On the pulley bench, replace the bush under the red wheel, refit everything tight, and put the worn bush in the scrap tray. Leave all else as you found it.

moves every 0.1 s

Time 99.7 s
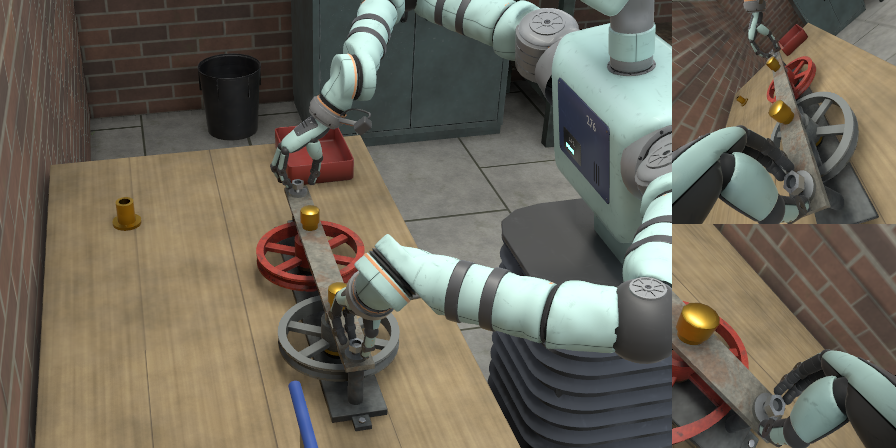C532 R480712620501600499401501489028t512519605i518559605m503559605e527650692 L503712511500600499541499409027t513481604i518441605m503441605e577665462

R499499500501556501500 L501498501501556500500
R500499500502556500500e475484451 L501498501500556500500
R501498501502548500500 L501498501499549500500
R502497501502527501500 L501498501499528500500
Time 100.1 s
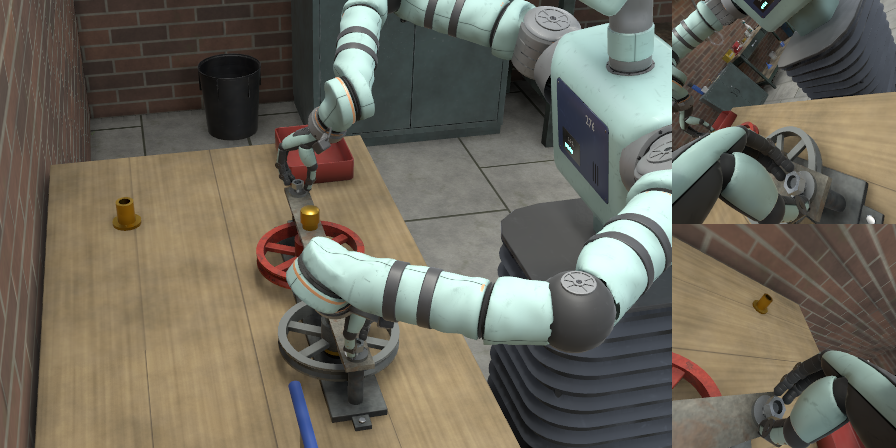C532 R479713620500600499423501564028t512519605i518559605m503559605e517644674 L502712511500600501463501407027t513481604i518441605m503441605e561668473

R502498501501509500500
hold
hold
R501498500500499500500t500505500i500496500m500497500 L501499501499499500500t500497500i500504500m500504500
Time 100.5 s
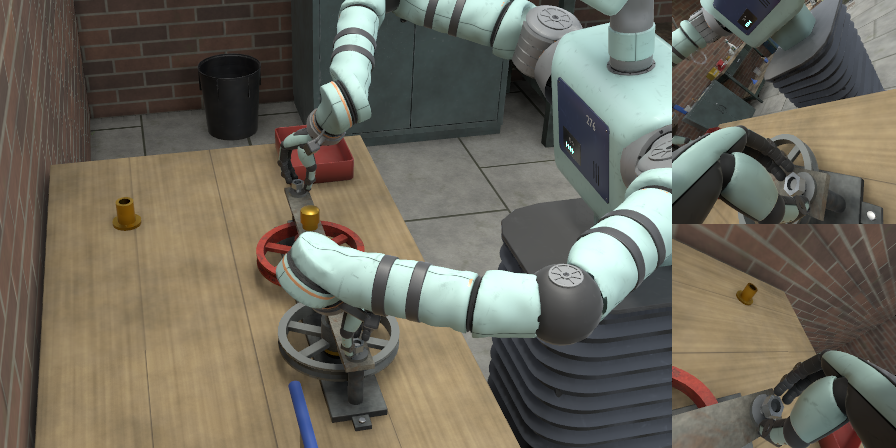C532 R480712620500600500428500570028t512519605i518559605m503559605e516644671 L502712511500600500456500410027t513481604i518441605m503441605e560668474

R501499500500498500500t500506500i500495500m500495500 L501499501499498500500t500496500i500505500m500505500
R501499500500496500500 L501499500500496500500t500496500m500506500
R501498501500492500500t500504500i500496500m500495500 L501498500500492500500t500496500i500504500
R501498501500484500500t501510497i500494498m500498499 L502498501500484500500i501500500
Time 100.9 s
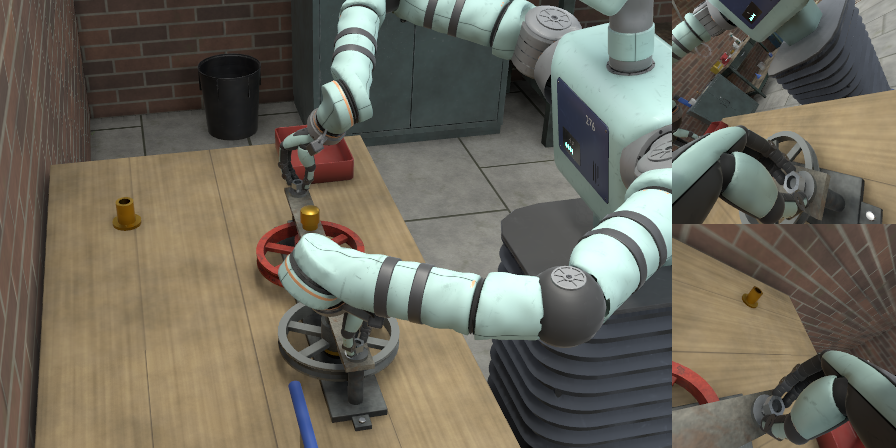C532 R480712620500600500425500566019t512524605i518555605m503555605e517644673 L502712511500600500460500408019t513477604i518445605m503446606e561668473

R501498501500475500500t503525490i499484494m500494497 L502497500500475500500t500497501i501500500
R501497501500462500500t504532484i499479491m500492496 L501497500500462501500t500493498i500506498m500503498
R501497501499451500500t504531484i499479491 L501497500500450501500t503474489i499519492m501510495e534492477
R501497501499446500500t505533482i500476489m501492497 L502497500500446500500t506461476i498529485m501515492
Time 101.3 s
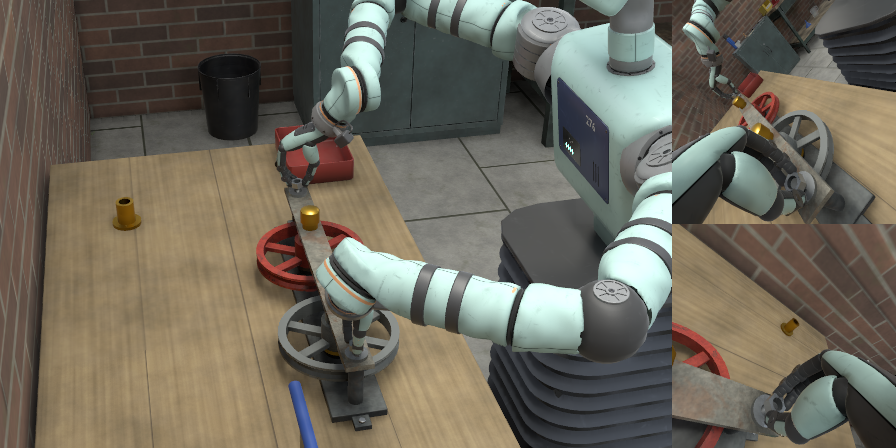C532 R480712620501600500401501515011t512529603i516554605m503551603e523649687 L503712511500600499517499401014t513474604i519447605m503448605e573666465

R501498501500444500500t506533481i500473487 L501497500500445500500t505465480i498526487m501514494
R500499501499445500500t505530484i502474488 L500497500500446501500t504467482i497524489m501515494
R500499500499446500500t504525487i501479491m500494497 L500499499500447501500t501473486i498522490m501514494
R500499499499448500500t504518492i499482493m500495498 L500502498501449500500t501477488i498517492m500511495
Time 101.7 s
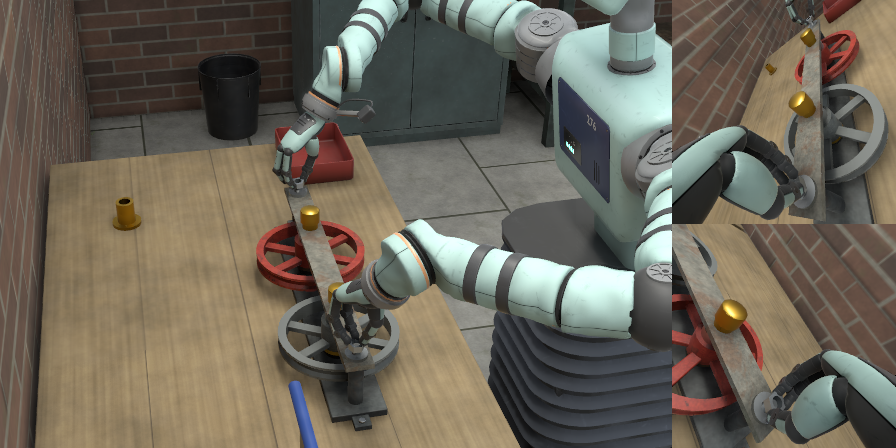C532 R480712621501600501416502446010t511531603i518555605m504551604e532651698 L503711512501600499577499437006t515469602i518452604m504449605e583658460

R500498499499450500500t504514495i500485495m500497499e499513501 L501502497500449500500t500483492i498511495m499508496
R500498498499449500500t503510497i500487496m500498499 L502502497500448501500t500490497i498505498m499505498
R501498498499446500500t502509497i500488496m500499499 L501502497499446501500t500496499i496499500m500504499
R502498498499444500500t502509497i499487496 L502502496499444500500t499500500i498499500m500503499
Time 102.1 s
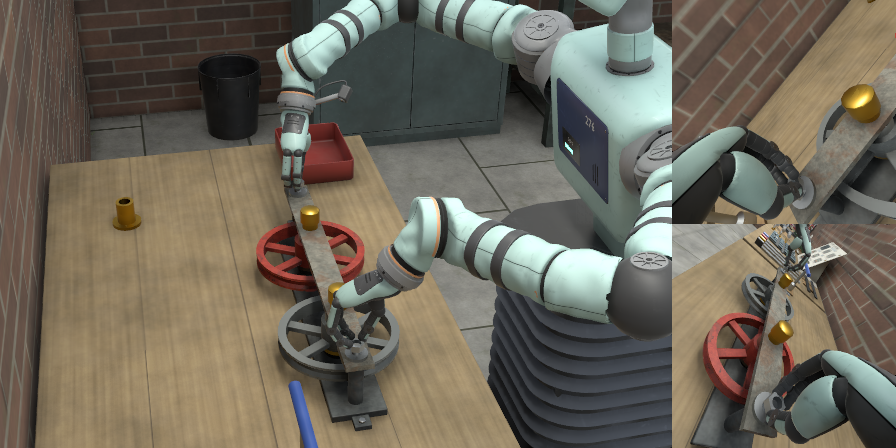C532 R479712621500600501489501401012t512530603i518555605m503552604e529658696 L502711512500600500598500520005t514469603i518453604m503449605e577657462

R503498498500444500500t503510496i499486495 L502503496500443500500t499502500i499499500
R503497498500445500500t504517493i499482493m501496498 L503503497499444500500t498504501i499499501m500502500
R503497498500445500500t506524489i499479491m501494497 L504502498499445499500t498501501i500500501
R503497499500461500500t507530484i500476489m500492497 L503501499498461499500t498498500i500503500m500503500
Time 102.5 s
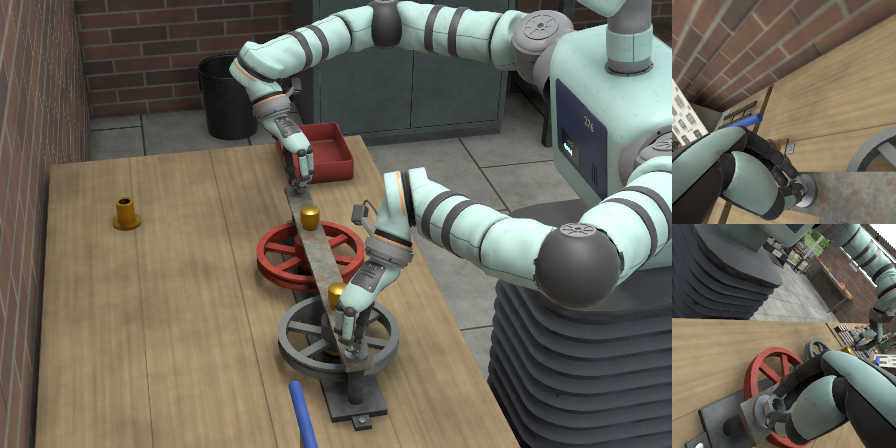C532 R479712620501600499566499425012t511529603i516554605m504551603e518664680 L502711512499600501551499586008t515470603i518450605m503449605e560652473

R503496499501484501500t508534481i501474488m500491497 L503500499498484499500t498500500i500502499m500502499
R503496499m500492497 Lt499498500i500502499m500504499
Rt506532482i502475488m501494497 Li499503499
R502498500501500500500t505527487i501478491m501496498 Lt499496499i499504499
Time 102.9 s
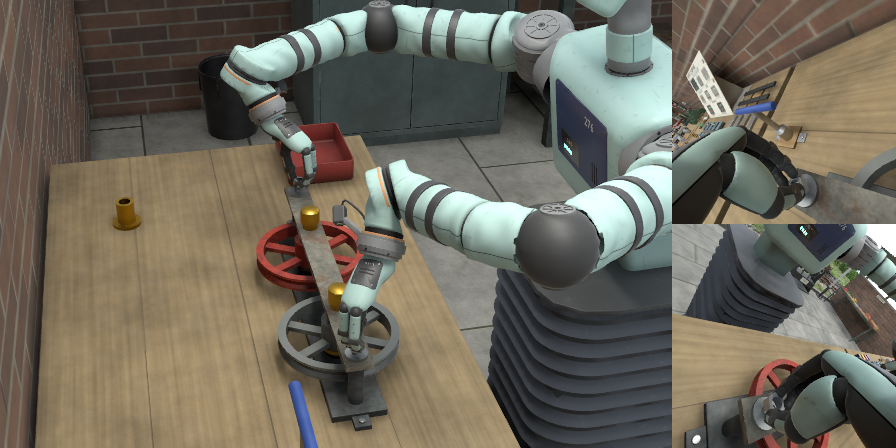C532 R479711620500600499576500436010t513530603i516555605m503549603e517664677 L502711512500600500538500593007t515470603i518451605m503450605e557650476

R501498499t503519492i501483493m501499499 Lt498497499
R501498499t502512496i501488496m500501500 Lt498499500i500503500
Rt501505498i500492497m500503501 L503501500500500500500t498501500i500502499m501502499
Rt501504499i499493498 Li500501500m501501500
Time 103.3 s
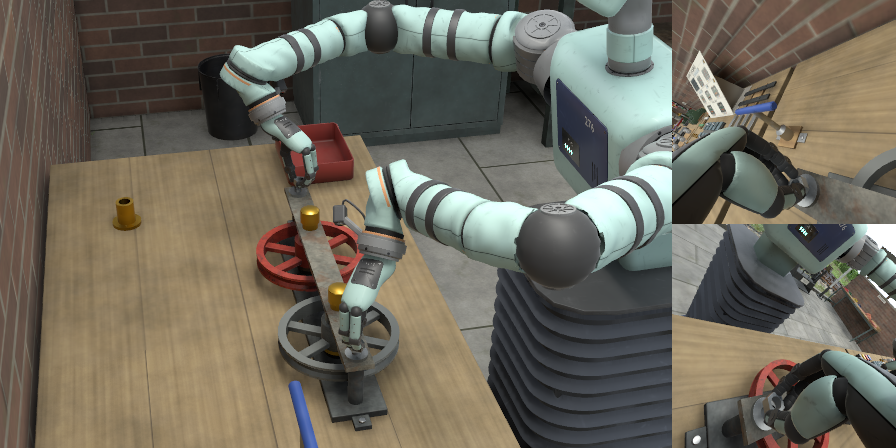C532 R479711620500600500577500436011t513529603i518555605m503551603e517664677 L502711512499600500538500593007t515470603i518451605m503451605e557650476

Rt501506498i499490497 Lt498502501
R502498499t502509497i500489497m500499500 L502501500t498503501m500501500
Rt502513496i500488496m500498499 Li499500500
Rt502515495i499487496m500497499
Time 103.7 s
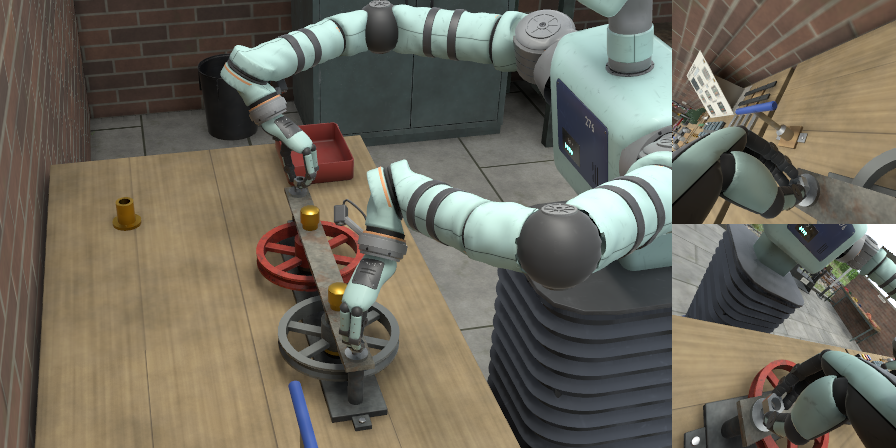C532 R480711620500600500577500436013t512528604i519554605m503552604e517664677 L503711512499600500538500593008t515471604i518451605m504450605e558650476

hold
Rt503516495i499485495m500497500
Rt504521492i499481493m500496499 Lt499502500
Rt504522491i499481492m500495498 L502501500500501499500t499504500i500497500m500497500
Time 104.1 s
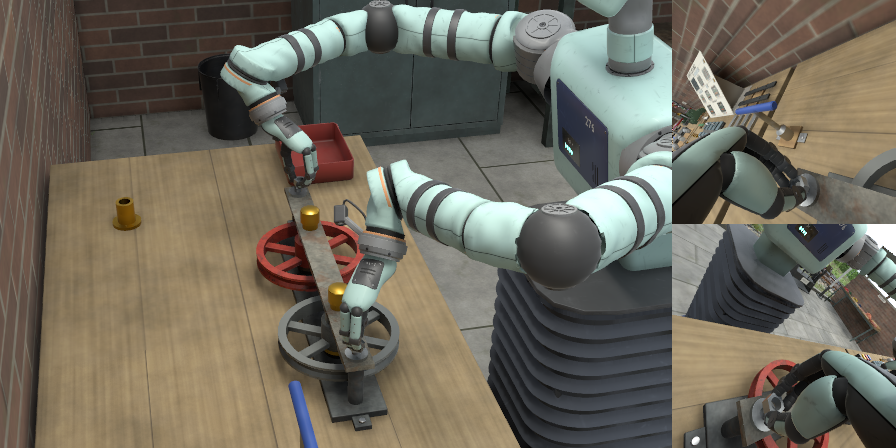C532 R480711620500600500577500436011t512529604i519554605m503550604e517664677 L503711512499600500538500593009t514472604i517450605m503451605e557650476

Rt504519493i498484494m500497499 L502501500500503499500t499506500i500493500m500493500
Rt504514495i498487495m500499499 L502501500500505499500t499507500i500491500m500491500
Rt504511496i498489496m501500500 L501500499499509500500i500492500m500492500
Rt504508497i499491497m501501500 L501499499499517500500m500496500
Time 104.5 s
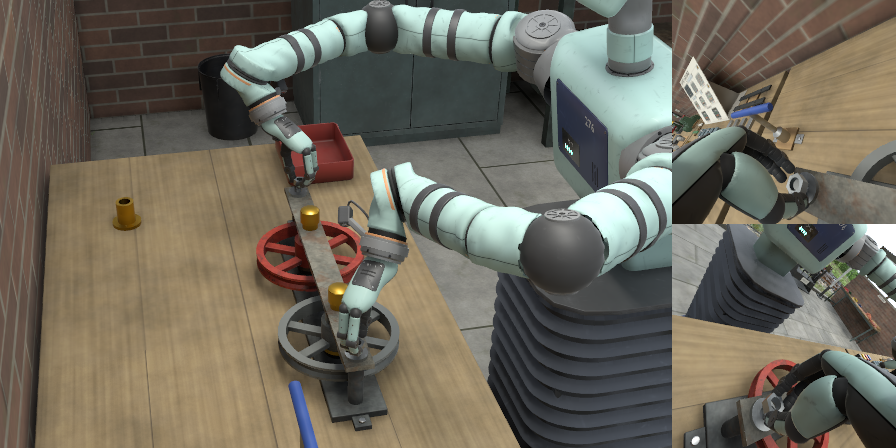C532 R480711620500600500577500436011t512529604i518554605m503550603e517664677 L503711511500600500545501589024t513479604i517442605m503442605e559652475

Rt503506499i499492498m500502501 L502499500500527500500
Ri499491497 L502500500501539500500
Rt502509498i499490497 L501500499500547500500
Rt502506498i499493498m500501500 L501499499500550500500
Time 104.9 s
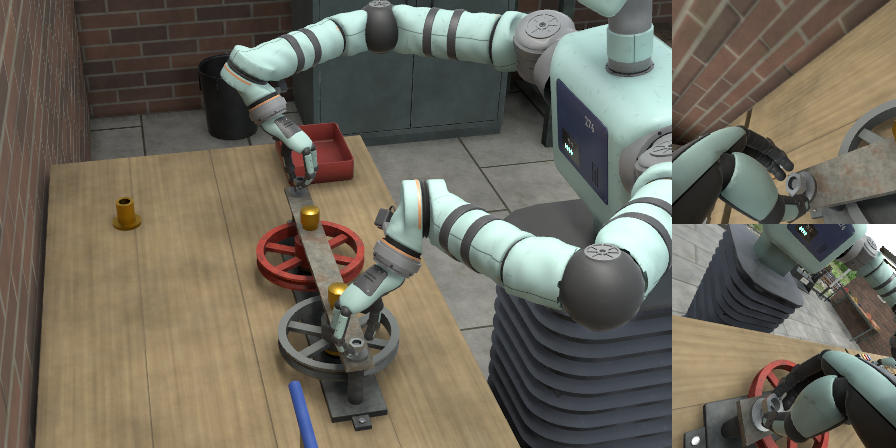C532 R480711620500600500577500436013t513527605i518553605m503551604e517664677 L503712511500600500585500553027t513480604i517440605m503441605e570658466

Rt501505498i499494498m500501500 L501499500500551500500e533502483
Rt501504498i499495498 L500499500501551500500i500501500
Rt501505498i500494498 L500499500501551500500
Rt501510498i500492498m500499500 L500499500501551501500
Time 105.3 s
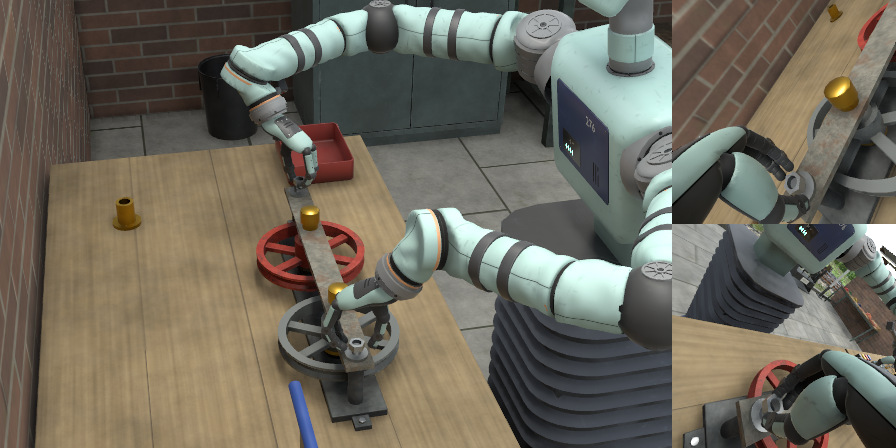C532 R480711620500600500577500436015t513526604i517553605m503552604e517664677 L503712511501600499598499478027t513480604i517441605m503441605e582658460

Rt502516495i500489496m500497499 L500498499501550501500
Rt502518494i499487496m500496499 L500499499501550500500
Rt502516495 L500499501501551500500
L500499502501551500500
